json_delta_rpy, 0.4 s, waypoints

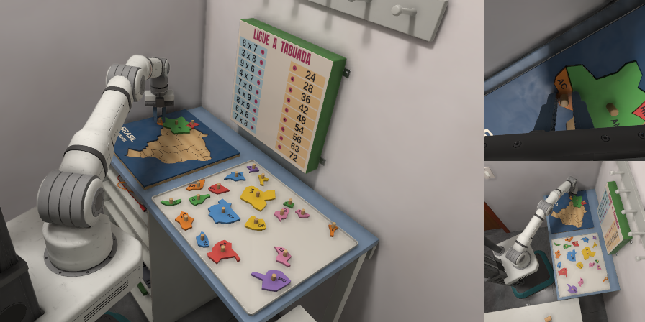R 711 371 794, 0 0 -100, 75 -67 0, 20. Camera -298 -617 1580, 71 41 -57, 56 -82 10

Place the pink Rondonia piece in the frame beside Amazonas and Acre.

{"arm": {"position": {"x": -0.7, "y": 0.5, "z": 7.9}}}
